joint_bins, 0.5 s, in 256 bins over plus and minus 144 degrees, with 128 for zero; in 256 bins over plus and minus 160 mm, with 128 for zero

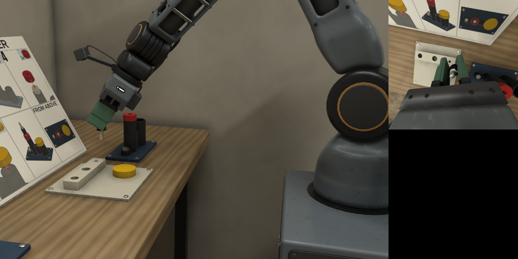R joints 13 22 111 48 25 105, 567 -58 107, 52 20 -83, 37 -93 0, 19. Torso joints 487. Camera 186 741 318, 21 -94 -25, -97 -22 3

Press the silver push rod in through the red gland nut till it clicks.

137 125 125 121 133 136 3 128
